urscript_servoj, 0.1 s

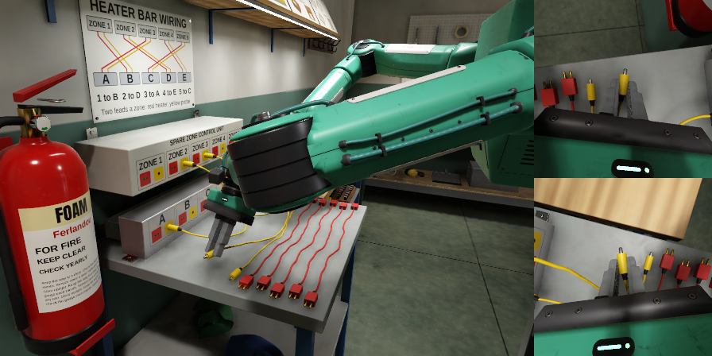R joints 96 28 -124 100 -111 81 -37, 604 -233 85, 21 -45 -87, -91 -42 -1, 13. L joints 71 32 -93 92 52 -99 135, 618 235 53, 15 48 -87, 95 -31 0, 12. Torso joints 677. Base. Camera 272 812 424, 35 -89 -30, -93 -38 3
servoj([1.6756, 0.4963, -2.1703, 1.7448, -1.9422, 1.4129, -0.6426]) # right
rq_move(226) # right
servoj([1.2373, 0.5626, -1.6288, 1.6122, 0.9032, -1.7279, 2.3631]) # left
rq_move(227) # left
set_torso([0.677])
set_base([0.000, 0.000, 0.0000])

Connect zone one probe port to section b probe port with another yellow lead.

servoj([1.7265, 0.4563, -2.1422, 1.7639, -1.9322, 1.4102, -0.7509]) # right
rq_move(255) # right
servoj([1.2913, 0.5816, -1.6456, 1.6557, 0.8961, -1.6835, 2.2251]) # left
rq_move(254) # left
